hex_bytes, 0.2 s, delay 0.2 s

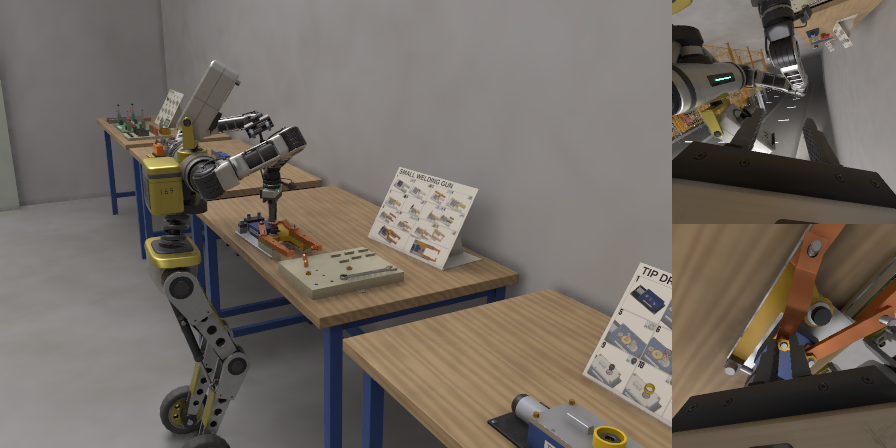R -240 724 2367, 0 100 0, -17 0 -98, 16. L -293 420 2529, 20 6 -98, 89 -43 16, 56. Base. Camera 1664, 0 30 95, 100 0 0

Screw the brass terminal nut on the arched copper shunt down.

8008008008027FCBCBFFF8008008008008008007DD800800800
